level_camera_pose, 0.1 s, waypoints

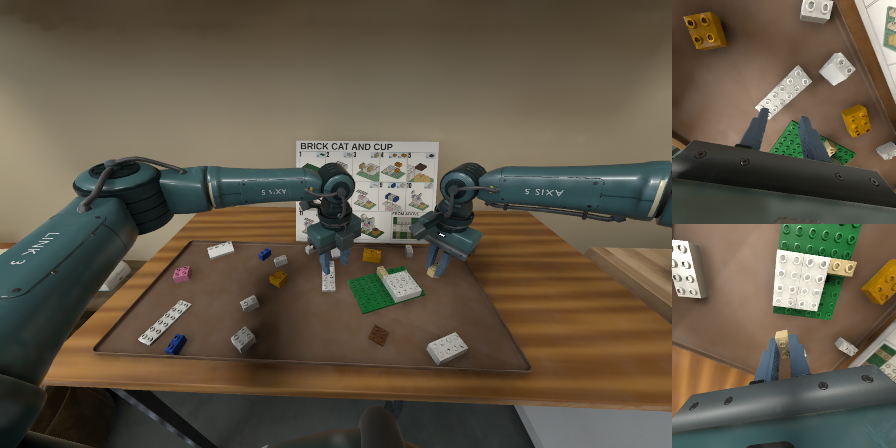R 227 375 365, 1 100 0, -63 1 78, 14. L -2 381 383, 0 100 1, 81 -1 59, 42. Base. Camera 442, 0 57 82, 100 0 0
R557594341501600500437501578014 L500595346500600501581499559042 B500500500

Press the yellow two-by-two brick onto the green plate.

R553593344501600500417501556000 L485596345499600500571501571042
